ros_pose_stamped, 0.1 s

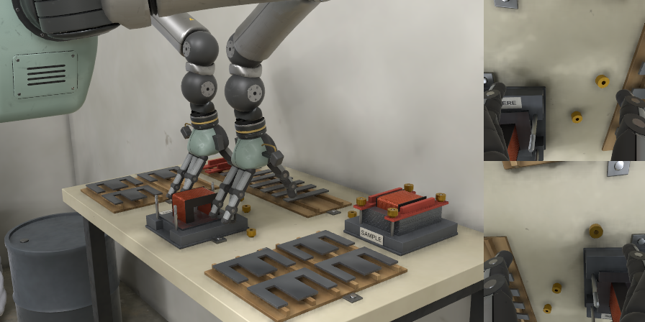R 462 -109 53, 15 -1 -99, -99 1 -15, 126, tips 0 -73 145, 23 103 129, 0 77 145, -23 102 129. L 460 74 43, 14 3 -99, 99 1 14, 126, tips 0 73 145, 23 -102 129, 0 -77 145, -23 -103 129. Base. Camera -221 -1081 470, 53 81 -27, 83 -55 -3
right_pose: {position: {x: 0.4617, y: -0.1086, z: 0.0529}, orientation: {x: -0.703, y: 0.707, z: -0.056, w: 0.047}}
right_gripper: {position: 0.1261}
right_thumb: {thumb_x: 0.0000, thumb_y: -0.0732, thumb_z: 0.1452}
right_index: {index_x: 0.0230, index_y: 0.1026, index_z: 0.1292}
right_middle: {middle_x: 0.0000, middle_y: 0.0765, middle_z: 0.1452}
right_ring: {ring_x: -0.0230, ring_y: 0.1023, ring_z: 0.1292}
left_pose: {position: {x: 0.4597, y: 0.0735, z: 0.0429}, orientation: {x: 0.702, y: 0.709, z: 0.061, w: 0.040}}
left_gripper: {position: 0.1261}
left_thumb: {thumb_x: 0.0000, thumb_y: 0.0733, thumb_z: 0.1452}
left_index: {index_x: 0.0230, index_y: -0.1024, index_z: 0.1294}
left_middle: {middle_x: 0.0000, middle_y: -0.0771, middle_z: 0.1453}
left_ring: {ring_x: -0.0230, ring_y: -0.1032, ring_z: 0.1287}
base: {forward: 0.0000, left: 0.0000, turn_left: 0.000}

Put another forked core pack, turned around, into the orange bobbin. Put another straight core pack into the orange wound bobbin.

right_pose: {position: {x: 0.4494, y: -0.1264, z: 0.0769}, orientation: {x: -0.623, y: 0.780, z: -0.053, w: 0.039}}
right_gripper: {position: 0.1233}
right_thumb: {thumb_x: 0.0000, thumb_y: -0.0705, thumb_z: 0.1468}
right_index: {index_x: 0.0230, index_y: 0.1005, index_z: 0.1307}
right_middle: {middle_x: 0.0000, middle_y: 0.0678, middle_z: 0.1485}
right_ring: {ring_x: -0.0230, ring_y: 0.1003, ring_z: 0.1307}
left_pose: {position: {x: 0.4641, y: 0.0808, z: 0.0507}, orientation: {x: 0.702, y: 0.709, z: 0.057, w: 0.042}}
left_gripper: {position: 0.1242}
left_thumb: {thumb_x: 0.0000, thumb_y: 0.0706, thumb_z: 0.1466}
left_index: {index_x: 0.0230, index_y: -0.1015, index_z: 0.1303}
left_middle: {middle_x: 0.0000, middle_y: -0.0682, middle_z: 0.1486}
left_ring: {ring_x: -0.0230, ring_y: -0.1015, ring_z: 0.1297}
base: {forward: 0.0001, left: 0.0001, turn_left: 0.000}
